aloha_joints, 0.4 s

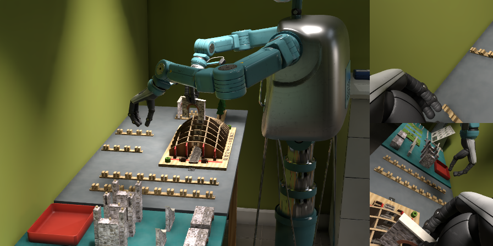R joints 80 22 -84 100 77 -55 0, 429 47 203, 0 2 -100, 23 97 2, 5, tips 16 35 124, 24 55 126, 7 55 125. L joints 65 75 -67 109 58 -58 41, 499 381 202, 0 0 -100, -100 0 0, 14, tips 15 -32 124, 24 -62 125, 7 -61 126. Torso joints 369. Base. Camera -295 2091 817, 33 -89 -31, -94 -35 0
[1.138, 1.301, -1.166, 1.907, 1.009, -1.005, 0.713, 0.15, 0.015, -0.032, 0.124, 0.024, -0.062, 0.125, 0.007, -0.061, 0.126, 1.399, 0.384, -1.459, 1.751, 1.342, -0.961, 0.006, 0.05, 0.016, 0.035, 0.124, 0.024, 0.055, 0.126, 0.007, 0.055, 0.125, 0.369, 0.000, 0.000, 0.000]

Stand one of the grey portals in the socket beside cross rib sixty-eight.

[1.138, 1.301, -1.165, 1.908, 1.009, -1.004, 0.713, 0.15, 0.015, -0.032, 0.124, 0.024, -0.062, 0.125, 0.007, -0.062, 0.126, 1.337, 0.098, -1.488, 1.514, 1.404, -0.942, -0.238, 0.00, 0.018, 0.051, 0.119, 0.022, 0.047, 0.123, 0.006, 0.048, 0.122, 0.369, 0.000, 0.000, 0.000]
